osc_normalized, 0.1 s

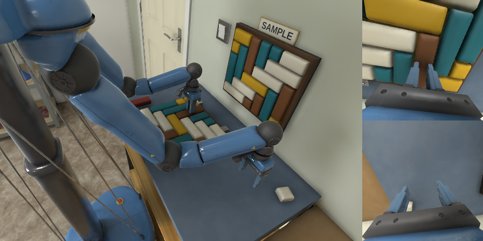R 550 -413 90, 0 0 -100, 0 100 0, 69. L 559 58 62, 0 0 -100, -2 100 0, 22. Base. Camera 99 -677 741, 36 66 -66, 89 -45 4

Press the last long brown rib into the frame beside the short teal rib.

[0.000, 0.000, 0.000, 0.000, 0.000, 0.000, -0.48, -0.002, 0.003, -0.029, 0.000, 0.000, 0.000, 0.54, 0.000, 0.000, 0.000]
